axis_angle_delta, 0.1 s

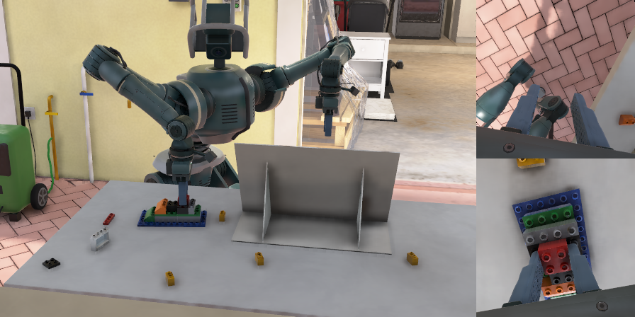R 263 -414 68, 0 0 -100, 65 -76 0, 31. L 388 139 172, 0 0 -100, 61 -80 0, 40. Base. Camera 1401 -1509 737, -61 72 -33, 76 65 1

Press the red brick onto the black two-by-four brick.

right position: 0.0 0.0 0.0; rotation: -0.93 0.05 -0.37 0.1; gripper: 0.0
left position: 0.0 0.0 0.0
base: 0.0 0.0 0.0
